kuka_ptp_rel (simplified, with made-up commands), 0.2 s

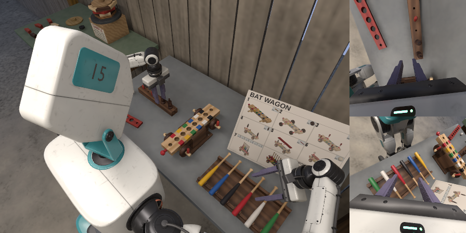R joints 79 68 -77 86 121 -97 62, 414 -319 152, -23 53 -82, 70 68 24, 73. L joints 87 53 -80 95 90 -98 -50, 488 295 147, 0 -1 -100, 100 -1 0, 33. Torso joints 324. Base. Camera 2 -402 987, 41 50 -76, 71 -70 -9

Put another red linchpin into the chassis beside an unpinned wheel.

R: PTP_REL {A1 -0.12, A2 -0.03, A3 -0.06, A4 -0.05, A5 -0.05, A6 0.12, A7 -0.11}
L: PTP_REL {A1 0.21, A2 1.99, A3 -1.23, A4 -6.04, A5 -0.58, A6 1.21, A7 -8.02}
SET_torso({t1 1.1})
